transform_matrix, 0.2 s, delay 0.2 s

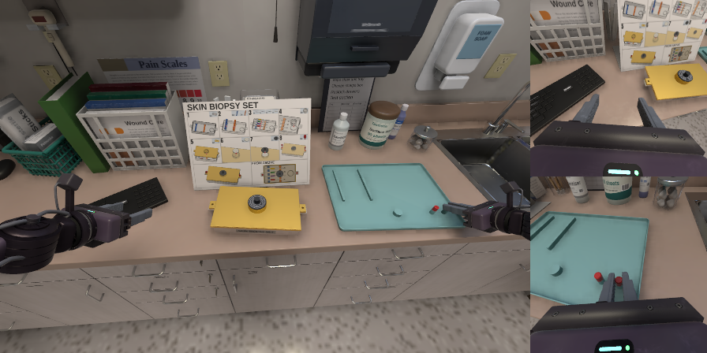R 532 -616 40, 76 22 -61, 28 -96 -1, 12. L 467 295 179, 73 -22 -64, -28 -96 0, 69. Base. Head -3 46. Camera 134 -6 625, 69 -4 -72, -5 -100 0
right matrix: 0.591 0.280 0.757 0.532 0.168 -0.960 0.224 -0.616 0.789 -0.005 -0.614 0.040; gripper: 0.012
left matrix: 0.616 -0.285 0.734 0.467 -0.184 -0.959 -0.217 0.295 0.766 -0.002 -0.643 0.179; gripper: 0.069
base: 0.000 0.000 0.000
head: -0.054 0.801

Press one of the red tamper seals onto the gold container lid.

right matrix: 0.591 0.280 0.756 0.531 0.168 -0.960 0.224 -0.615 0.789 -0.005 -0.615 0.089; gripper: 0.000
left matrix: 0.616 -0.285 0.734 0.467 -0.184 -0.959 -0.217 0.294 0.766 -0.001 -0.643 0.179
head: -0.055 0.801
